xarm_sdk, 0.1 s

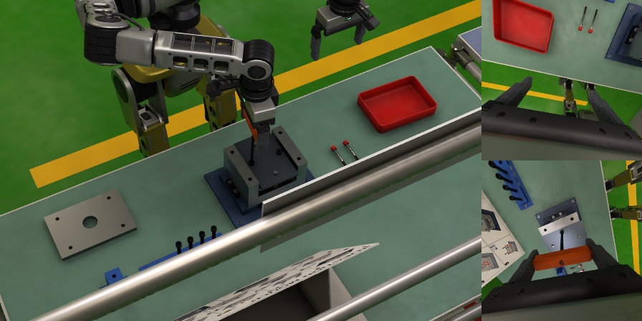R 488 -96 1152, 0 -1 -100, -96 26 0, 89. L 371 224 1131, 0 0 -100, -11 -99 0, 110. Base. Camera 1295 -699 2374, -49 35 -80, 56 83 2
right.set_servo_cartesian([487.6, -95.8, 1152.2, 180.0, -0.3, -105.3])
right.set_gripper_position(691)
left.set_servo_cartesian([370.6, 223.8, 1131.2, 180.0, 0.0, -6.1])
left.set_gripper_position(848)
base.move(0.0, 0.0, 0.0)

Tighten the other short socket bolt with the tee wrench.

right.set_servo_cartesian([487.8, -95.9, 1153.2, 179.9, -0.3, -106.4])
right.set_gripper_position(614)
left.set_servo_cartesian([370.6, 223.7, 1131.3, 180.0, 0.0, -6.1])
left.set_gripper_position(850)
